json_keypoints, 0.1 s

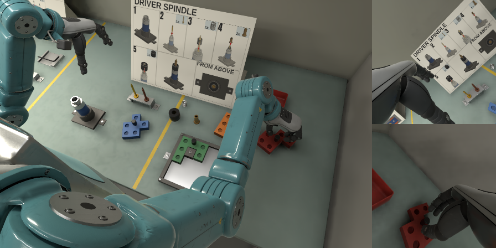R 482 -412 910, 0 0 -100, 12 -99 0, 31, tips 15 24 124, 24 70 126, 7 70 125. L 418 126 1114, 0 0 -100, -100 0 0, 96, tips 15 12 123, 21 -106 124, 4 -106 125. Base. Camera 83 -338 1565, 43 27 -86, 41 -91 -8
{"right": {"points": [482.1, -412.1, 1029.9, 479.4, -386.6, 909.9, 485.5, -437.6, 909.9], "thumb": [15.3, 23.6, 124.5], "index": [23.5, 69.6, 125.7], "middle": [6.5, 70.3, 125.3]}, "left": {"points": [417.6, 125.7, 1233.8, 359.6, 125.7, 1113.8, 475.6, 125.8, 1113.8], "thumb": [15.2, 12.0, 123.1], "index": [21.2, -105.7, 124.2], "middle": [4.1, -106.2, 125.3]}, "base": [0.0, 0.0, 0.000]}

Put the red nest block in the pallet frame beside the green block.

{"right": {"points": [481.9, -412.1, 1012.9, 479.4, -386.7, 892.9, 485.5, -437.6, 893.0], "thumb": [15.4, 23.7, 124.5], "index": [23.5, 69.7, 125.6], "middle": [6.5, 70.4, 125.2]}, "left": {"points": [417.5, 125.7, 1233.8, 359.5, 125.7, 1113.8, 475.5, 125.8, 1113.8]}}
